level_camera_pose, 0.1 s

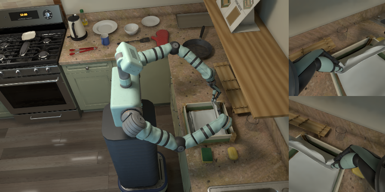R 407 1347 889, -33 83 45, 94 35 5, 0, tips 13 35 106, 18 42 105, 4 39 106. L 395 1346 1095, -28 83 -48, -94 -35 -5, 0, tips 14 -36 106, 18 -44 106, 4 -38 106. Base. Camera 2421, -5 76 65, 100 7 0
R602837472467583545594535505000t500500500i500500500m500500500 L599837524472583452406465495000t500500500i500500500m500500500 B500500500

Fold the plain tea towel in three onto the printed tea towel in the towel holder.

R598839472465584543593536505000t503528487i498481491m500491495 L595839523469584454407463495000t501471486i498520491m500508495
